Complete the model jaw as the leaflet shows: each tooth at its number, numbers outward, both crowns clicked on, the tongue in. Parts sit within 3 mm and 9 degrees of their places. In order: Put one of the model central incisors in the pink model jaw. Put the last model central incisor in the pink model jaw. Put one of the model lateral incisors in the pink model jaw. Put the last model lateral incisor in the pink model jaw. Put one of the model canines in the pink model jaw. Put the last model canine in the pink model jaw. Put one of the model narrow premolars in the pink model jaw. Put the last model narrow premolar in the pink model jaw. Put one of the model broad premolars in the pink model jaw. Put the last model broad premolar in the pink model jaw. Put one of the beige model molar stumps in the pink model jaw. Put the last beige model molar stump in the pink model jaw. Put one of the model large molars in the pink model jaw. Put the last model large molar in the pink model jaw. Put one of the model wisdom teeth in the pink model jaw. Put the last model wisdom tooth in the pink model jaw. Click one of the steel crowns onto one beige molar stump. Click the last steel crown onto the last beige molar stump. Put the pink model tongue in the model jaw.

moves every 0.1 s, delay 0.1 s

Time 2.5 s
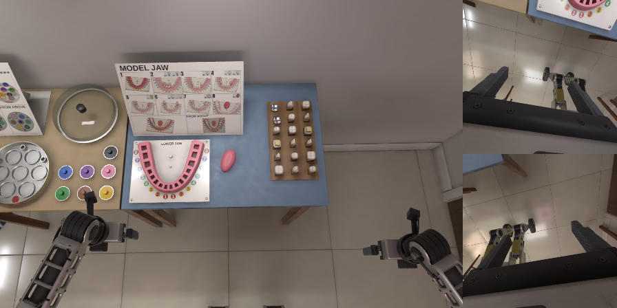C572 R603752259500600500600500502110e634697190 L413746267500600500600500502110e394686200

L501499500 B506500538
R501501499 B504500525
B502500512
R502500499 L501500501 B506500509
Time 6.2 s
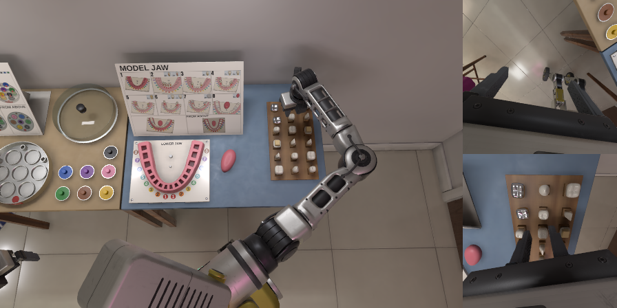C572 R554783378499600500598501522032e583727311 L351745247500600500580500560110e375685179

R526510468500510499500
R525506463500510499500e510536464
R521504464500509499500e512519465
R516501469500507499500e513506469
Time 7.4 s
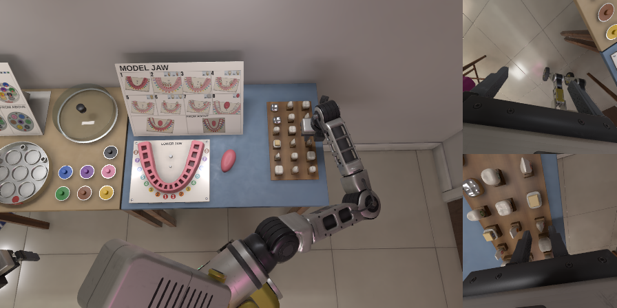C572 R570791356500600500600500500032e591749288 L351745247500600500580500560110e375685179

R500521500
R500512500
hold
hold
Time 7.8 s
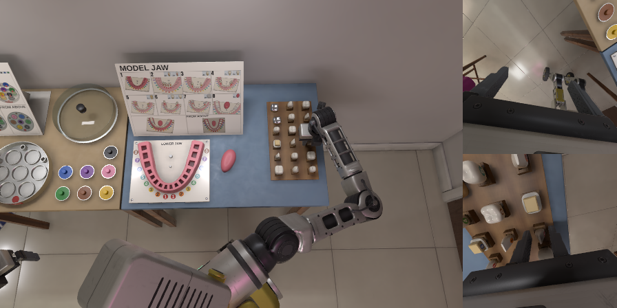C572 R570800356500600500600500500032e592749287 L351745247500600500580500560110e375685179

R500499500500500500468
hold
hold
hold
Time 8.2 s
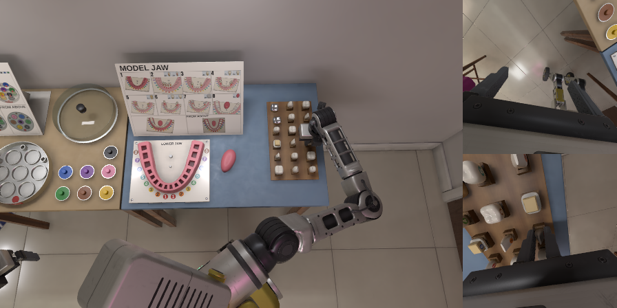C572 R570800356500600500600500500016e592749287 L351745247500600500580500560110e375685179

hold
hold
Re498505500
Re495514499
R500501500e492520498
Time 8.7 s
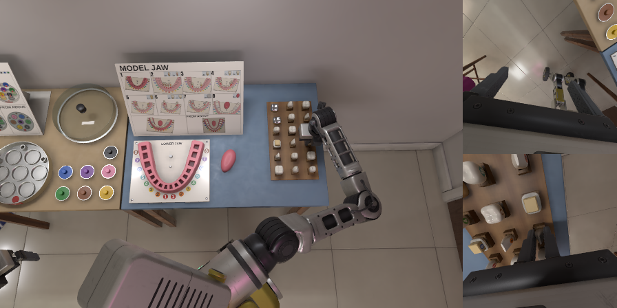C572 R570800356500600500600500500015e591750287 L351745247500600500580500560110e375685179

Re489522500
Re488522501
Re487522501
Re486521502
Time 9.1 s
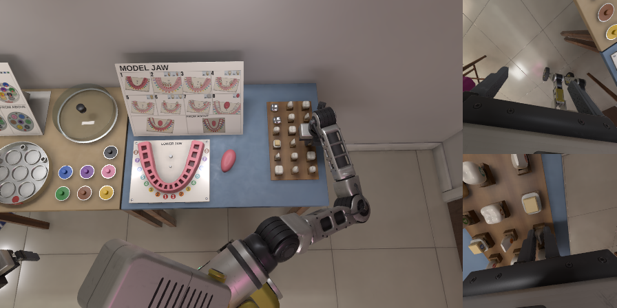C572 R570800356500600500600500500015e587759287 L351745247500600500580500560110e375685179

Re485520502
R500500500e485519503
R500493500e493507503
R500485500e505492503
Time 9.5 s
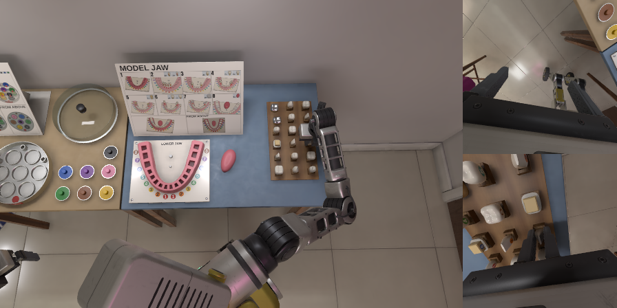C572 R570800356500600500600500500015e581768288 L351745247500600500580500560110e375685179

R496475499500503500500e512482504
R490468497500507500500e513478506
R475473492500517500500e511479505
R459485487500528501500e508483504
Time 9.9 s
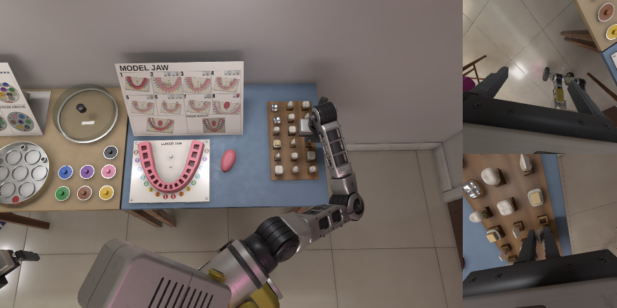C572 R567789355501600500600500491015e584762290 L351745247500600500580500560110e375685179

R450495484500535501500e504487506
R446499482499539501500
R444502482500540501500
R442505482500541501500
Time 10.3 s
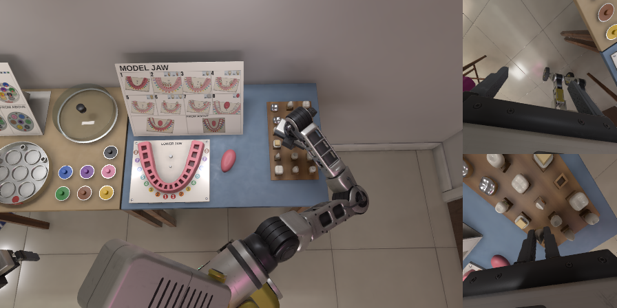C572 R545786348501600500581499441015e586756293 L351745247500600500580500560110e375685179

R441506482500542501500
R441505481500542501500e481500528
R441503482500536501500e473507530
R442501483500523502500
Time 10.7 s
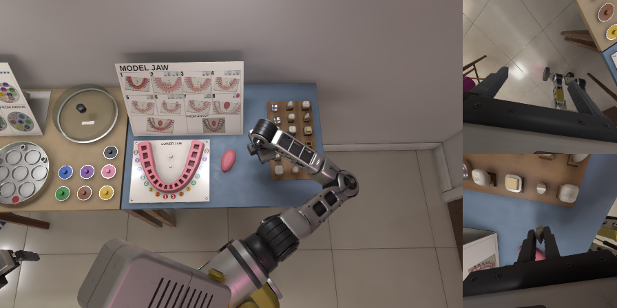C572 R520789340501600500532499405015e580756304 L351745247500600500580500560110e375685179

R442500482500512502500e462511529
R440500481500505501500e457506531
R438500481e450502531
R437500481e446498529
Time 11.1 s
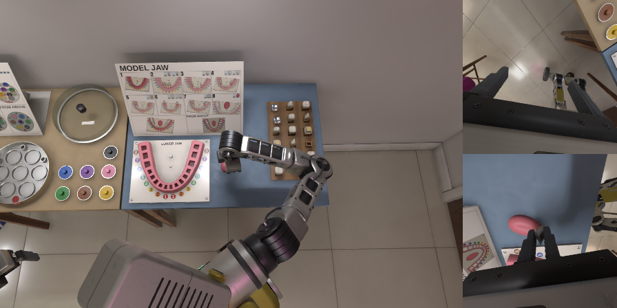C572 R494789332501600500515500401015e563760317 L351745247500600500580500560110e375685179

R437499481500500501500e444493526
R438499480e443488523
R438500480e442483519
R438500481e442477515
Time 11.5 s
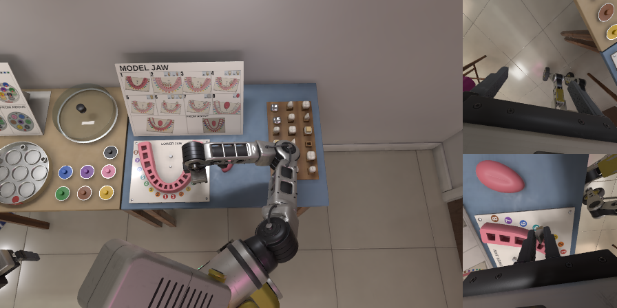C572 R468789323501600500515499401015e539757329 L351746247500600500580500560110e375685179

R442499482e445473510
R454499486e457476505
R468499491e470484501
R483500496e485494499
